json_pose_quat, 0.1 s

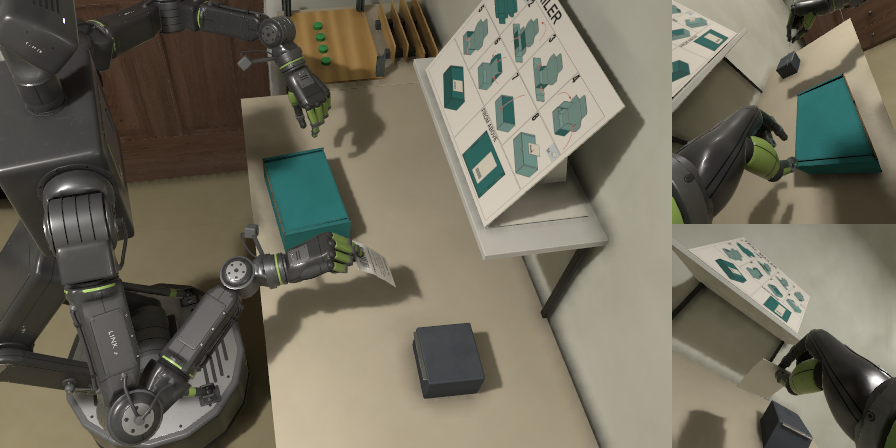R 489 -282 189, 86 -10 -50, 50 -6 87, 0, tips 16 42 123, 17 54 125, 7 45 63, -10 43 56, -22 42 51. L 508 107 157, 6 -17 -98, -32 93 -18, 17, tips 15 -24 124, 15 -69 125, 7 -43 75, -10 -40 66, -21 -39 60. Base. Camera 227 -904 1184, 20 57 -80, 95 -30 2
{"right": {"position": [0.489, -0.282, 0.189], "rotation": [0.374, 0.648, 0.575, 0.331], "gripper": 0.000, "thumb": [0.016, 0.042, 0.123], "index": [0.017, 0.054, 0.125], "middle": [0.007, 0.045, 0.063], "ring": [-0.010, 0.043, 0.056], "little": [-0.022, 0.042, 0.051]}, "left": {"position": [0.508, 0.107, 0.157], "rotation": [0.015, -0.166, 0.982, -0.090], "gripper": 0.017, "thumb": [0.015, -0.024, 0.124], "index": [0.015, -0.069, 0.125], "middle": [0.007, -0.043, 0.075], "ring": [-0.010, -0.040, 0.066], "little": [-0.021, -0.039, 0.060]}, "base": [0.000, 0.000, 0.000]}

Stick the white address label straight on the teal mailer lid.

{"right": {"position": [0.481, -0.236, 0.190], "rotation": [0.371, 0.643, 0.581, 0.334], "thumb": [0.016, 0.047, 0.121], "index": [0.018, 0.049, 0.123], "ring": [-0.010, 0.044, 0.056], "little": [-0.021, 0.041, 0.051]}, "left": {"ring": [-0.010, -0.040, 0.067]}}
